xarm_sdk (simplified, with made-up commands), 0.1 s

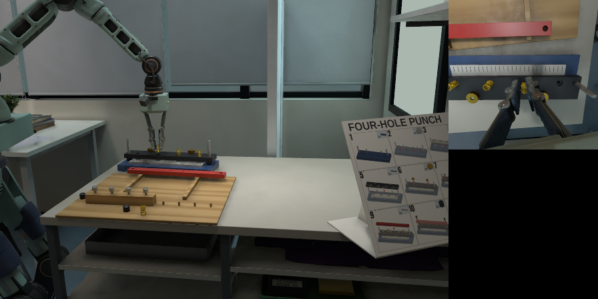R 538 132 96, 0 1 -100, -100 6 0, 13. Base. Camera 684 -1317 439, 6 97 -25, 100 -7 -2
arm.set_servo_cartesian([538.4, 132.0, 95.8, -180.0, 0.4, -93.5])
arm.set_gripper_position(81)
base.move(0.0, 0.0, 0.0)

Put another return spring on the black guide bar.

arm.set_servo_cartesian([537.5, 132.4, 91.8, -180.0, 0.4, -93.5])
arm.set_gripper_position(0)
base.move(-0.1, 0.0, 0.0)
